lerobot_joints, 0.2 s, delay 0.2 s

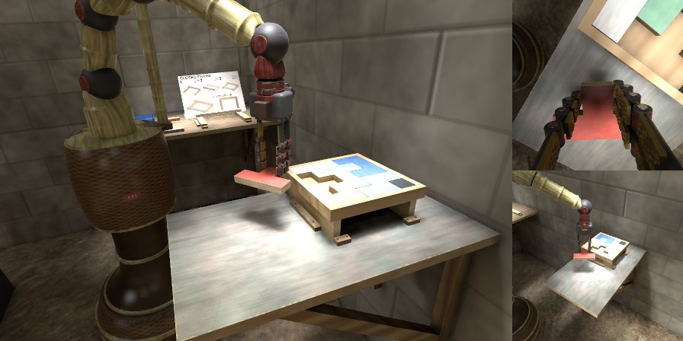R joints -29 21 45 54 0 60 91, 630 328 138, -1 -1 -100, 89 46 -2, 43. Torso joints 183. Camera 1201 -7 411, -82 41 -40, 47 88 -6
{"j1.pos": -28.8, "j2.pos": 21.4, "j3.pos": 45.3, "j4.pos": 53.6, "j5.pos": -0.3, "j6.pos": 60.2, "j7.pos": 91.4, "grip.pos": 33, "t1.pos": 183.1}

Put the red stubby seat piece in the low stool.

{"j1.pos": -33.0, "j2.pos": 39.7, "j3.pos": 33.1, "j4.pos": 37.8, "j5.pos": 0.0, "j6.pos": 68.9, "j7.pos": 122.3, "grip.pos": 25, "t1.pos": 183.1}
